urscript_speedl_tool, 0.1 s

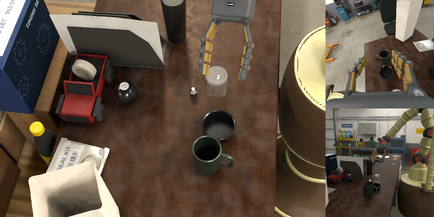R 65 899 625, -19 53 -83, -93 16 32, 80. Camera 1149, -8 86 50, 100 9 0

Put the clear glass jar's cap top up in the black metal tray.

speedl(in_tool([-0.224, 0.067, -0.056, -0.24, -0.14, -0.20]), a=5)
rq_move(100)
